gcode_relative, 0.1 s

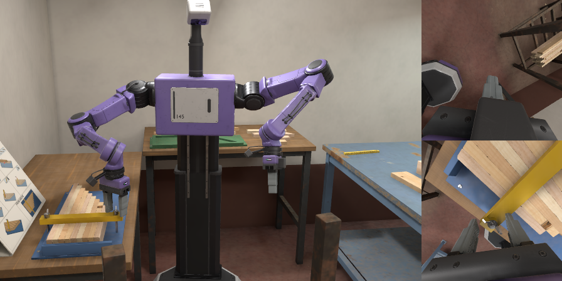R 550 -235 912, 0 0 -100, -47 -88 0, 54. L 439 305 954, 33 3 -94, 89 -34 30, 0. Base. Camera 1846 132 1530, -96 -4 -27, -4 100 1

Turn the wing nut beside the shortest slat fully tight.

T1 G91 G1 X0.0 Y0.0 Z0.0 A0.0 B0.1 C0.5 S53.8
T2 G91 G1 X0.0 Y0.0 Z0.0 A0.0 B0.0 C0.0 S0.3
